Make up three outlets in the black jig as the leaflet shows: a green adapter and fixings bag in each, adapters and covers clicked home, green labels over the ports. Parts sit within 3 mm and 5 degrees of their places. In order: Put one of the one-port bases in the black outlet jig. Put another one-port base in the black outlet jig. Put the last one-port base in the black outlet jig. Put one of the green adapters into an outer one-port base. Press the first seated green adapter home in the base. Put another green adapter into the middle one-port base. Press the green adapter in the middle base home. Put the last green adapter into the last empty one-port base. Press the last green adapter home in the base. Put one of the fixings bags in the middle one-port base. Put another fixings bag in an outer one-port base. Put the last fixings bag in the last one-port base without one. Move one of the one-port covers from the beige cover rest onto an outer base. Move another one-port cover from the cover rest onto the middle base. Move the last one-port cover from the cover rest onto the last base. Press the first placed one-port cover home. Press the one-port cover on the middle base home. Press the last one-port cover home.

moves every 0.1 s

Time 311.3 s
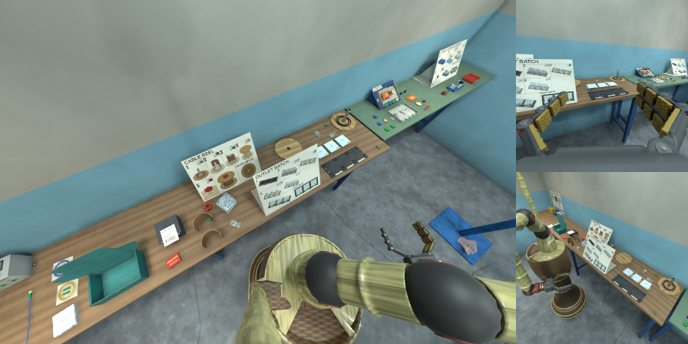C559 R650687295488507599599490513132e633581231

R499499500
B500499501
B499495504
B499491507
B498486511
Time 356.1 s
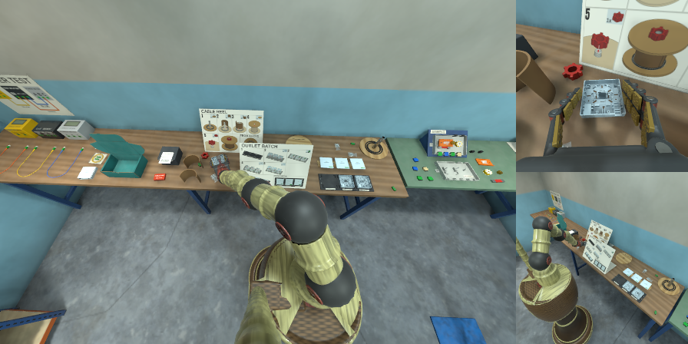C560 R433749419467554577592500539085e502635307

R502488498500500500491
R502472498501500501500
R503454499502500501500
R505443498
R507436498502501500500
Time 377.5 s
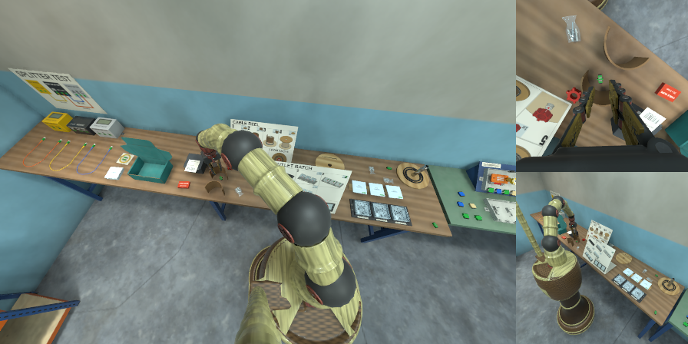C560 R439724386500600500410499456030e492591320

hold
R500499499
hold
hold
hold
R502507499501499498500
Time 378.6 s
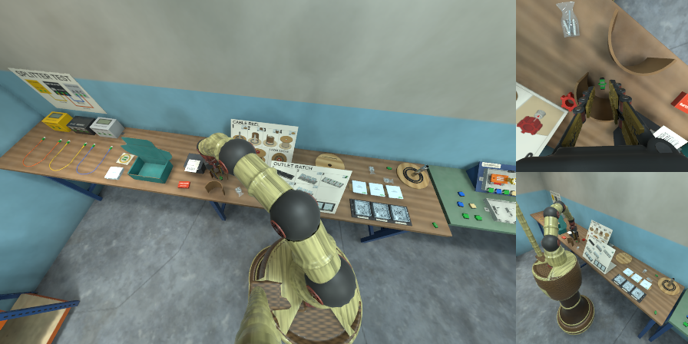C560 R440741387506600502412506453030e488603322

R504525500
R503519500
R501512500
R501508499
hold
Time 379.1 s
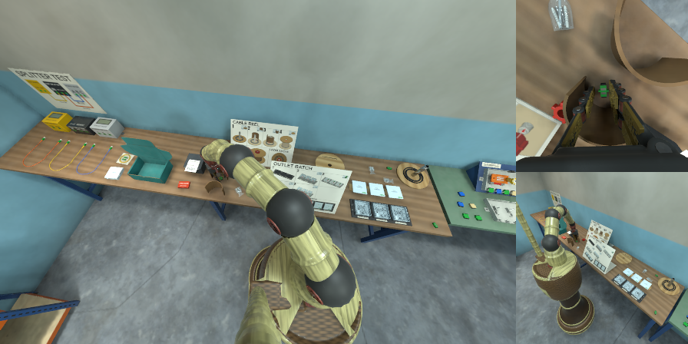C560 R440751387506600503412506453030e486611324

R501501498
hold
hold
R501497499500499500500
R501494498
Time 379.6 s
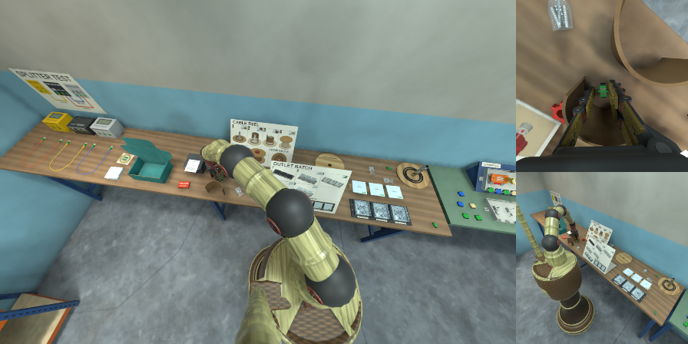C560 R440751387505600503412506453030e486611325

hold
hold
hold
hold
R501498499500500500481
hold
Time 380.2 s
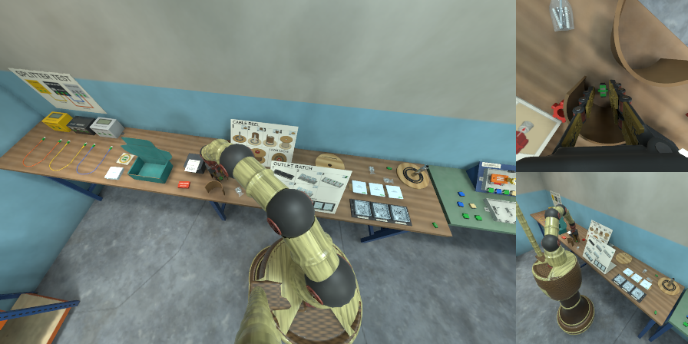C560 R440751387505600503412506452030e486610324

hold
R501497499
hold
hold
hold
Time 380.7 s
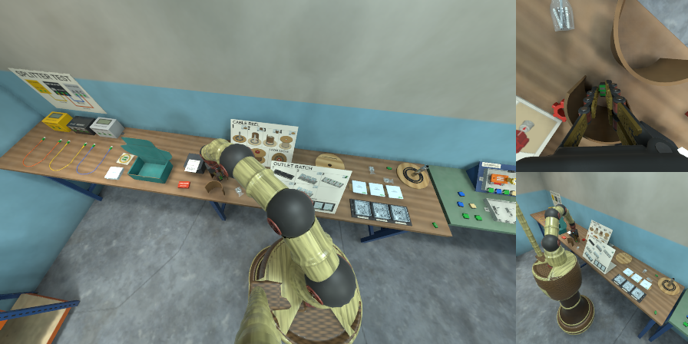C560 R440750387505600503412506452012e486610324

hold
R501497499
R501484499
R501467499
R501448499
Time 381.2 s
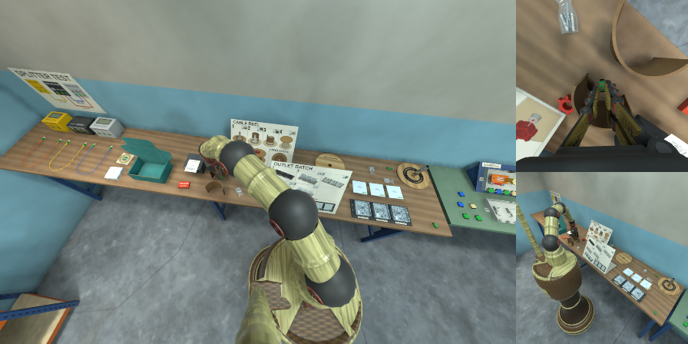C560 R440741387505600503412506452011e488605322

R502439497
R507436495
R516440492500501499500
R530450486499503499500
R543463479499504499500
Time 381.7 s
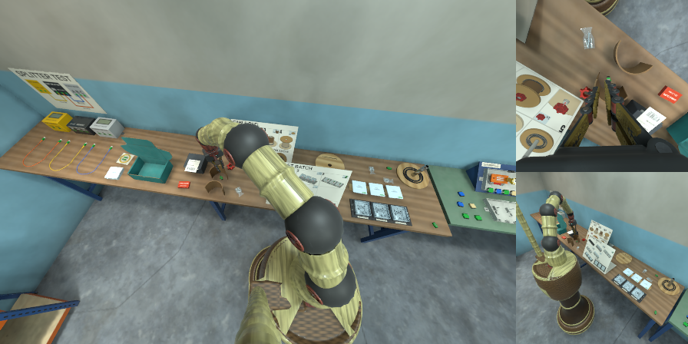C560 R449712383505600503411506455011e496580315

R553477474499504500500
R556488471499505500500
R558498471499505499500
R557503472499505499500
R557505473499505499500
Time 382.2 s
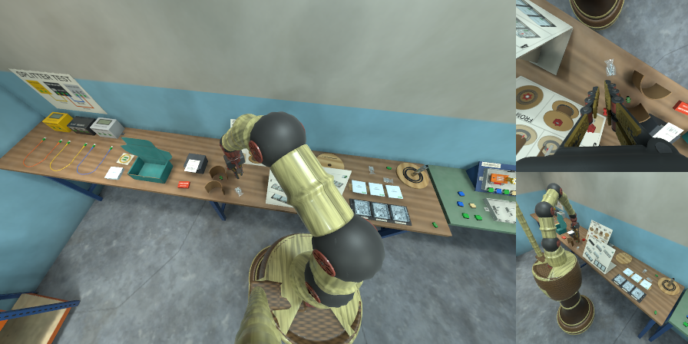C560 R474709370505600503408505461011e511564306

R558506474499505499500
R559506474500505499500
R560506475500505500500
R560506476499505500500
R560507477499505499500
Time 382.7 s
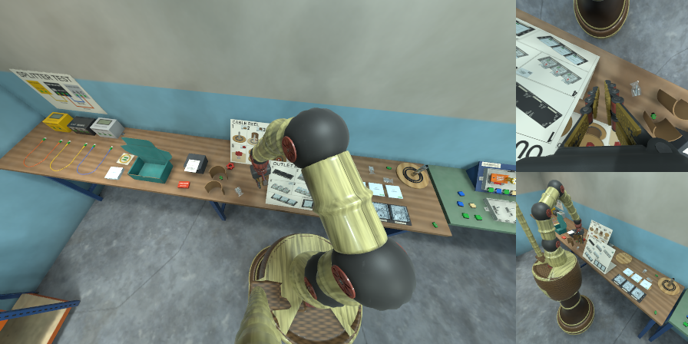C560 R508713356504600502404504471011e526557301

R559507479500505499500
R559506480500505499500
R561506480500505499500
R561506482500505499500
R561507482500505499500
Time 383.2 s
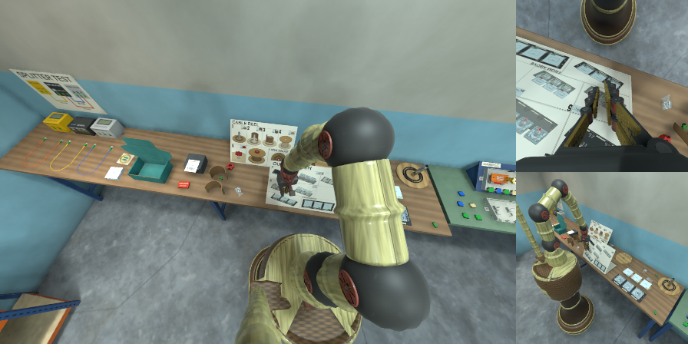C560 R540718346503600501402504480011e541555298

R561506483500505499500
R562506484500505499500
R562506485500505498500
R562507484499506498500
R563507486499506499500
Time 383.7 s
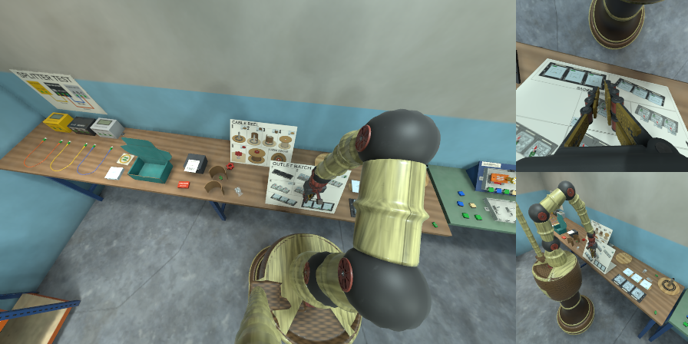C560 R572722337503600500401503490011e559555298

R563506487500505499500
R563506488500505498500
R563506489500505498500
R563506490500505498500
R564506492500505498500
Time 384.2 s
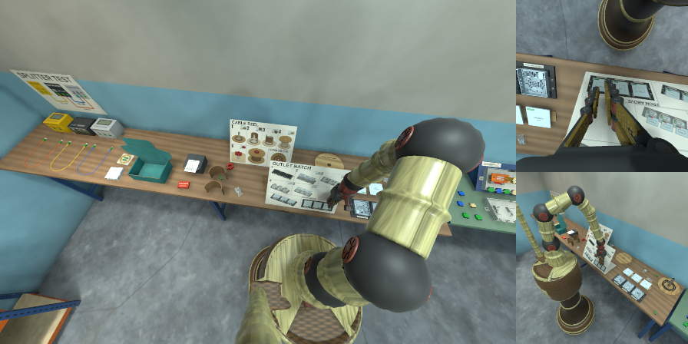C560 R601726332503600501400503498011e579559297

R564506493499505499500
R563506494499505499500
R563506495500505498500
R563507496500505498500
R562508497500505499500
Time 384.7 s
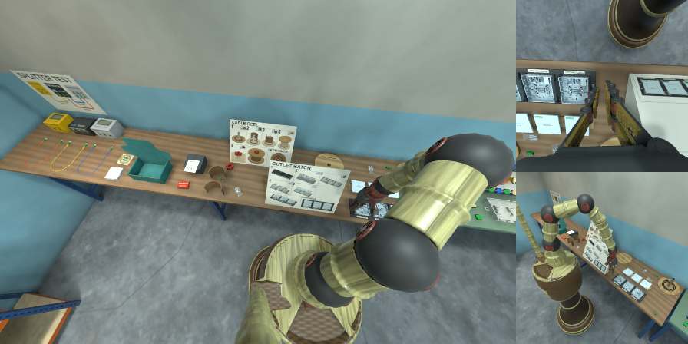C560 R634730329502600500400502508011e598567296

R561510497500505499500
R558512498500505498500
R548516498500504498500
R536518498500503499500
R520517499
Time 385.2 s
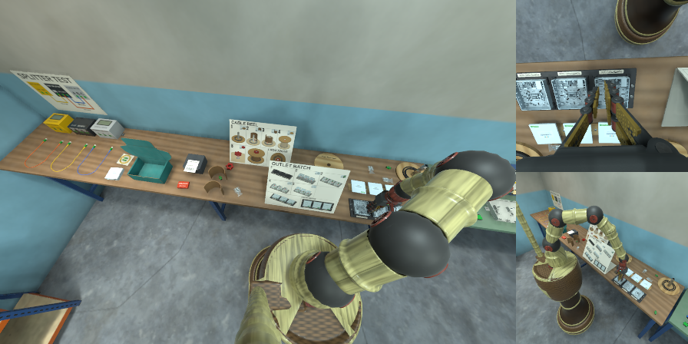C560 R662740328502600500401502516011e614580295

R507513500
R500507500500500498500
hold
hold
R500498499
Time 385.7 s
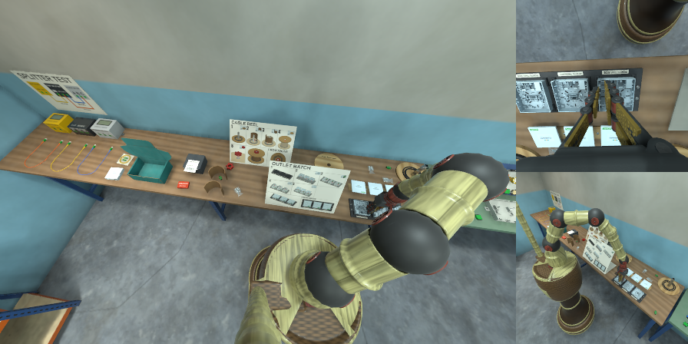C560 R663743328503600500401503516011e616583296

R500495499500500500519
R498481499
R493464500
R481453500500498500500
R467451500500497500500
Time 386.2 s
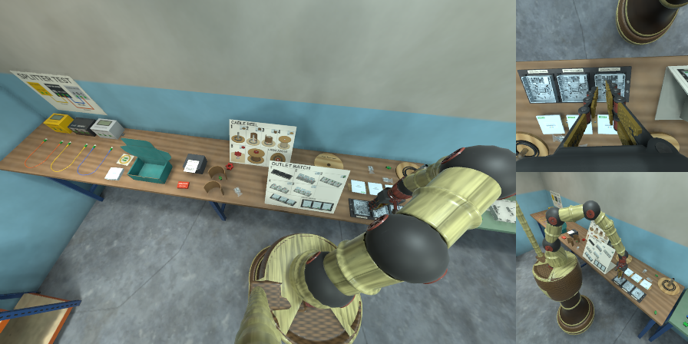C560 R658728328504600500401504514020e609573293

R454458501500496500500
R445469502500496501500
R439481502499495502500
R438489503499495502500
R436494503500495501500
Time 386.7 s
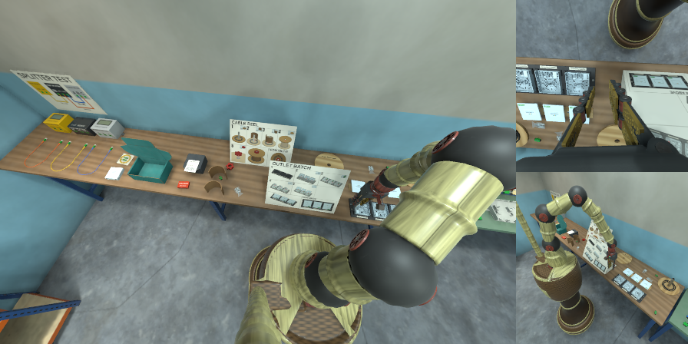C560 R629715330504600500400504506030e591557290

R435496503500495501500
R434497504500495502500
R435498505500495502500
R435497507500495502500
R435497509500495502500
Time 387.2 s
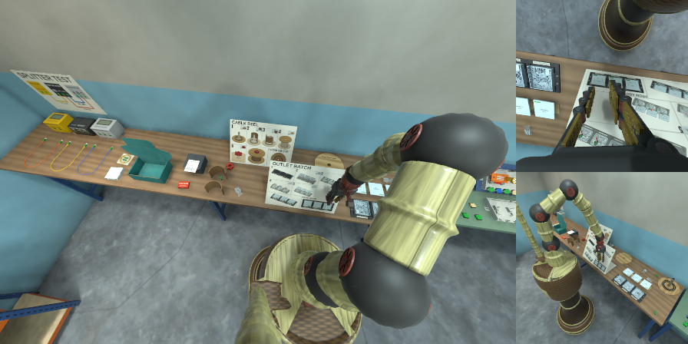C560 R595714333504600500400504497030e573552291

R435497510500494502500
R436498510500494502500
R436497511500495502500
R436497512500495502500
R437497513501495502500
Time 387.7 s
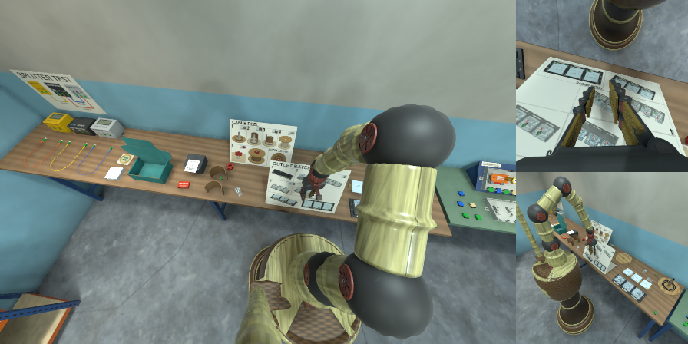C560 R562713340504600500401504487030e556550293

R437498514501495502500
R437497515500495503500
R438497516500494503500
R438497517500495502500
R438497517500495502500
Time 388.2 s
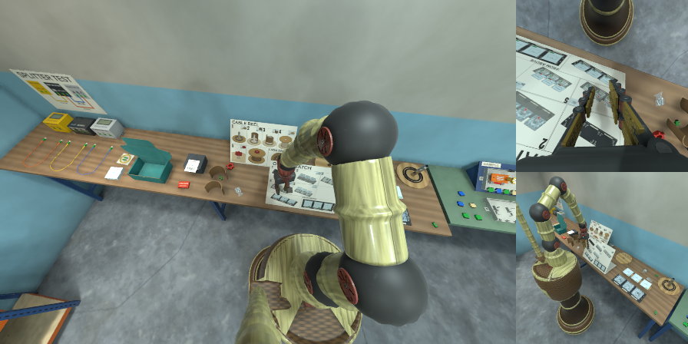C560 R529712349503600500403503478030e540551297

R439497518500495503500
R440497518500495503500
R440497519500495502500
R440497521500494502500
R440497522500495502500
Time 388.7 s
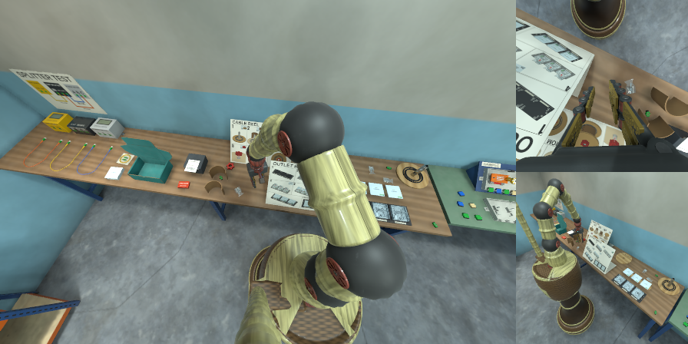C560 R498711359502600500405502468030e524556302

R440496523500495502500
R441497524500495502500
R442497525500495502500
R443498526500495501500
R443499527500495501500
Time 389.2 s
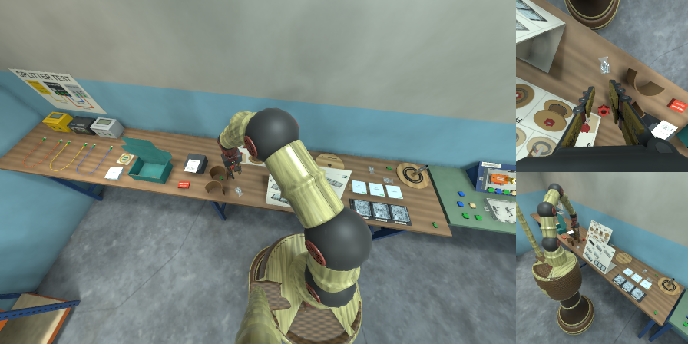C560 R467710373502600499409501460030e509565310

R443503527500495502500
R445507526501495502500
R452515523501496501500
R459522518501496501500
R474526511
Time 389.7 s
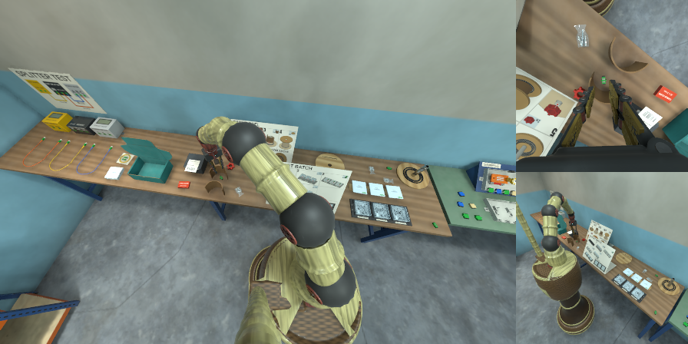C560 R441718385502600499412501452030e494582318

R487524505501499502500
R497514501
R501504499
Re500515501
Re499515501
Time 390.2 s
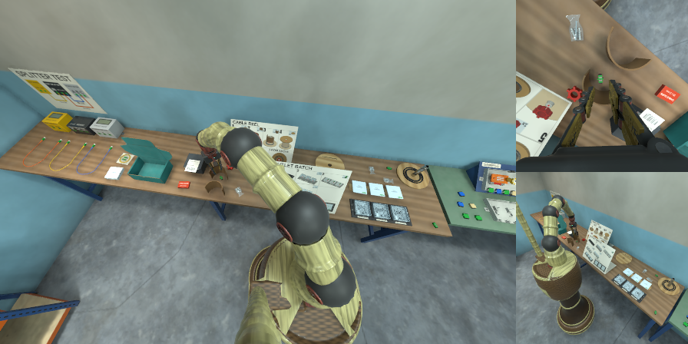C560 R439724386500600500412500452030e491589320

hold
hold
R501509500
R501520500500499500500
R502531499
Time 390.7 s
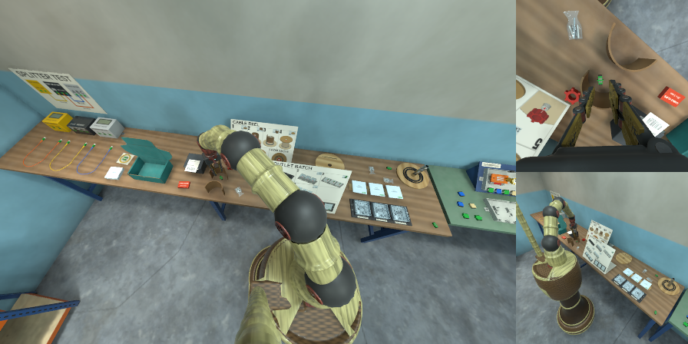C560 R439730387500600499413500451030e491593322

R501536501
R502538501
R504535500
R503526500501499501500
R502519499
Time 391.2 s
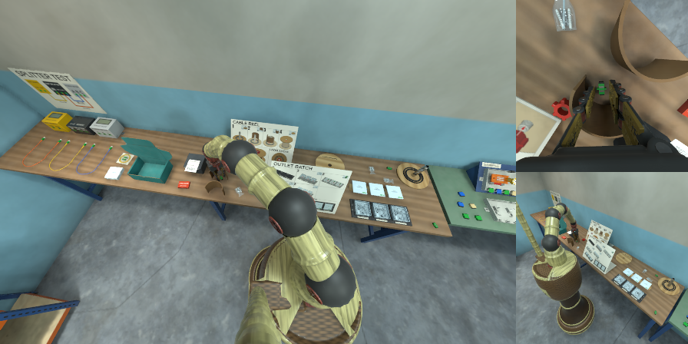C560 R440749387500600499413500451030e488607325

R501512499
R501509498
R501503499
hold
hold
R501498499
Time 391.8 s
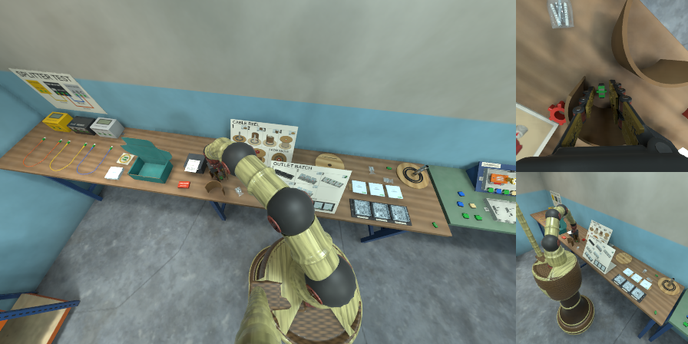C560 R440752388500600500413500451030e487610327

R500495499
hold
R501495498
hold
hold
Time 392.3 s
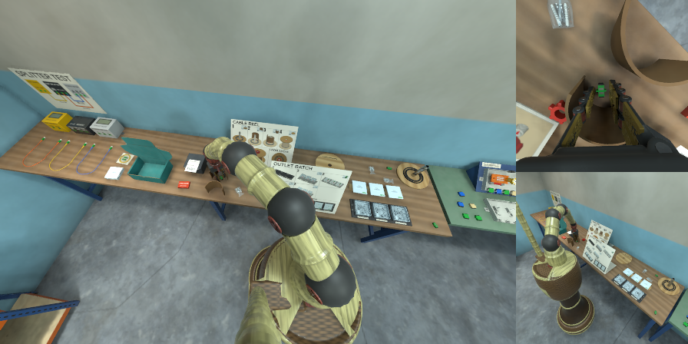C560 R440751387500600500413500451030e488609326

hold
hold
R501498499500500500481
hold
hold
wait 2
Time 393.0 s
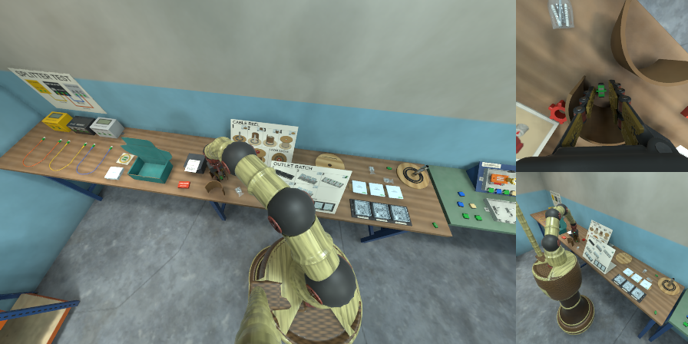C560 R440751387500600500413500451026e488609326

hold
hold
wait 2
R501498499500500500493
hold
hold
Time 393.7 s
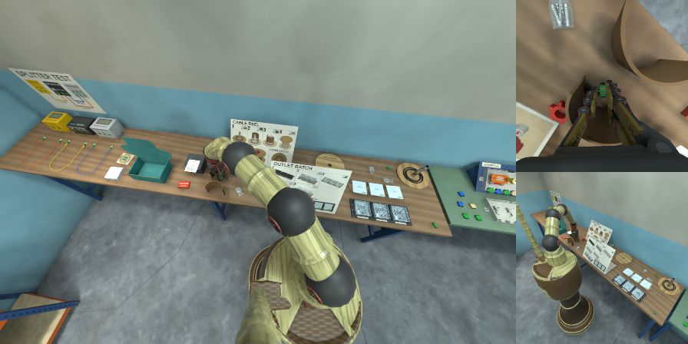C560 R440751387500600500413500451017e488609326

hold
hold
hold
R501486499
R501473499
R501458497e504480494
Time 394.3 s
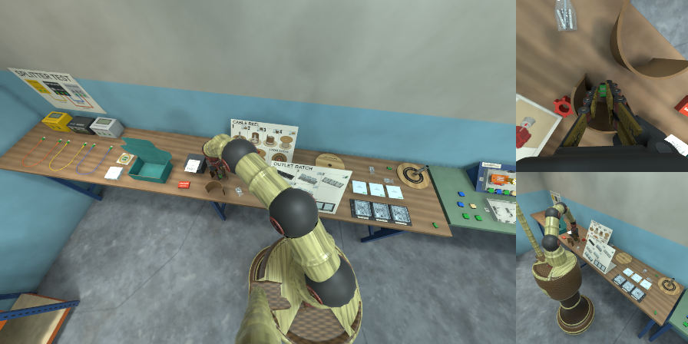C560 R440744387500600500413500451017e489605325

R503452494e506476492
R503453494
R502459494
R503473494
R502481495
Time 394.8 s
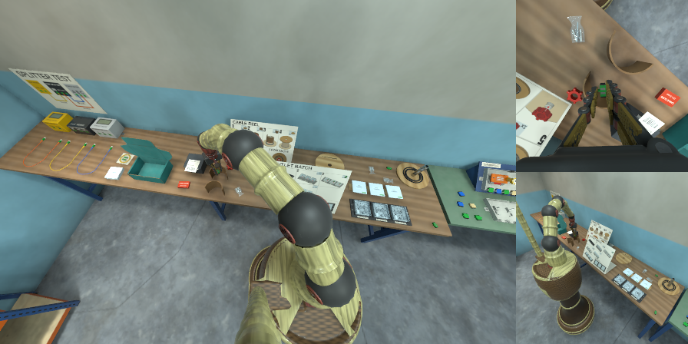C560 R441724385500600500413500451017e492590320

R502490497
hold
hold
hold
R501497498
hold
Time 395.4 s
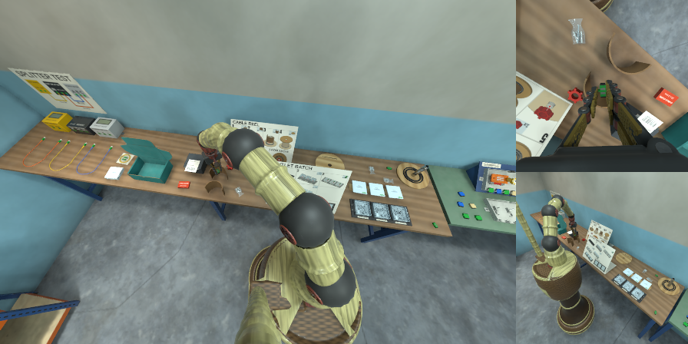C560 R441723384500600500413500451017e493588319

R501497498
hold
hold
hold
R509482495500501500500
R519467490500502500500
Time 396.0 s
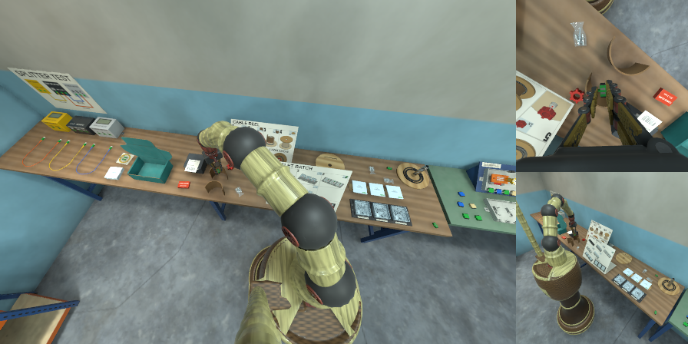C560 R444719383500600500413500452017e495586317

R535465482500503500500
R549475475500504500500
R555487472499505500500
R556494472499505499500
R557501472499505498500
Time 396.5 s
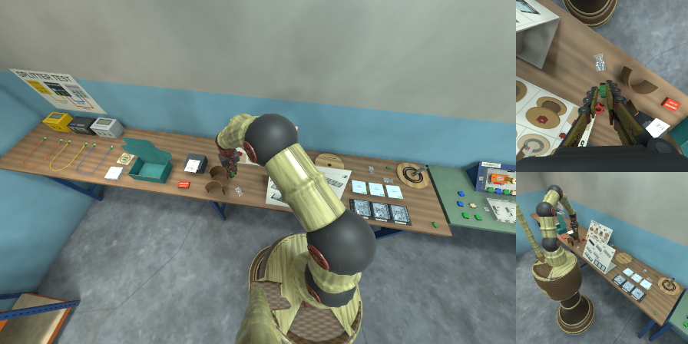C560 R468710371499600500409499459017e508567309

R557502473499505499500
R558503473499505499500
R559503474500505499500
R559504475500505499500
R559504476499505499500
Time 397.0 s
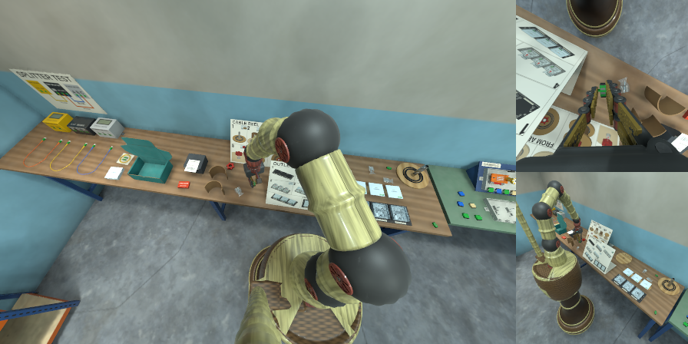C560 R496712358499600500406499467017e524558301

R560503477499505499500
R560504479500505499500
R560504480500505499500
R561504480500505498500
R561503481500506498500
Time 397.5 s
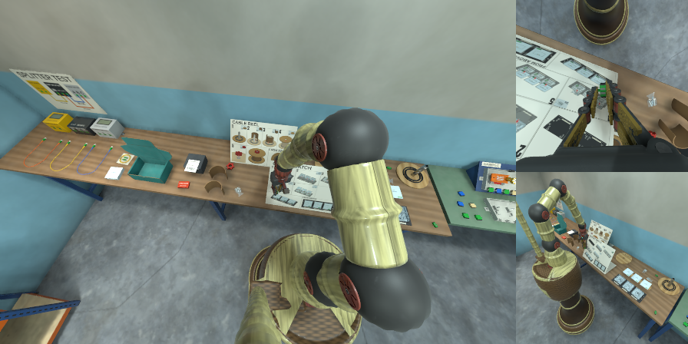C560 R530715346499600500403499477017e538554297

R561504482500506499500
R562504483500505499500
R562504483500505498500
R562504484500505498500
R562504485499505498500
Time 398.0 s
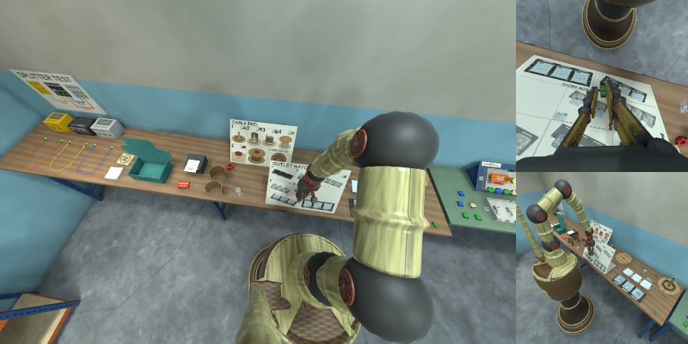C560 R562718338498600500401498486017e554554294

R563504487499505498500
R564504487500505498500
R564504488500506498500
R563503489500506498500
R563503490500505498500
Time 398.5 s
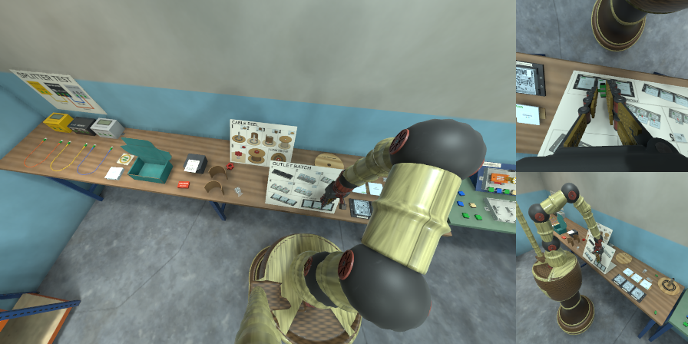C560 R595721332498600500400498497017e572556293

R564504491499505498500
R564504492499505498500
R564504494500505498500
R563503495500505498500
R563504496499505498500
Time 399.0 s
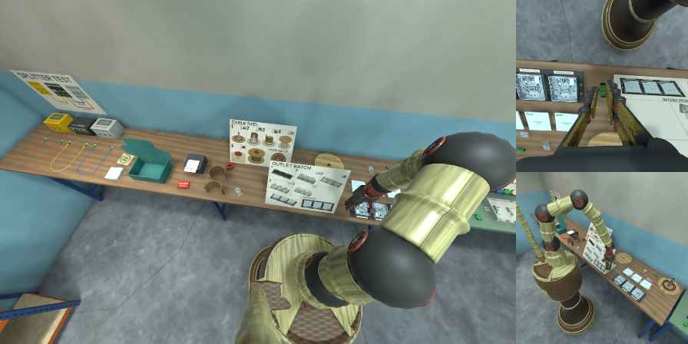C560 R628724328499600500400499506017e591562292

R563506497499505499500
R562510498500505499500
R559516498500505498500
R554521497500505498500
R541527498
